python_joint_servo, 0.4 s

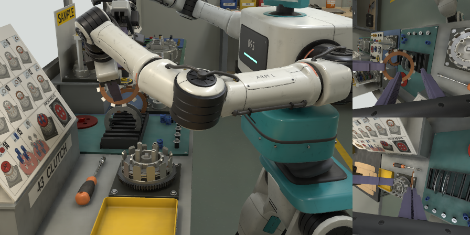R joints 107 62 -86 100 -58 81 -126, 462 -195 250, 10 54 -84, -17 -82 -55, 2. L joints 88 19 -71 78 -65 75 -118, 483 -81 221, -14 -68 -72, -11 73 -67, 54. Torso joints 355. Base. Camera 484 970 549, -14 -92 -37, -99 15 0
right.servo_j([1.875, 1.077, -1.499, 1.750, -1.010, 1.410, -2.202])
right.gripper.move(0.002)
left.servo_j([1.544, 0.337, -1.245, 1.363, -1.142, 1.308, -2.065])
left.gripper.move(0.054)
torso.move(0.355)
base.move(0.000, 0.000, 0.000)

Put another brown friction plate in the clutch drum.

right.servo_j([1.747, 1.110, -1.465, 1.827, -0.959, 1.172, -2.244])
right.gripper.move(0.000)
left.servo_j([1.537, 0.341, -1.238, 1.365, -1.139, 1.298, -2.065])
